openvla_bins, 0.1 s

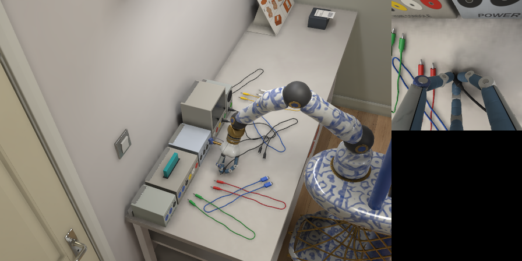R 124 172 1860, -22 85 48, 71 -20 68, 10, tips 0 -15 145, 10 4 145, -11 6 145. Base. Camera 2287, -8 -70 -71

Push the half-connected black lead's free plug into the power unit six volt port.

128 128 128 128 128 128 0 128 128 128 127 128 128 129 128 128 128 128 128
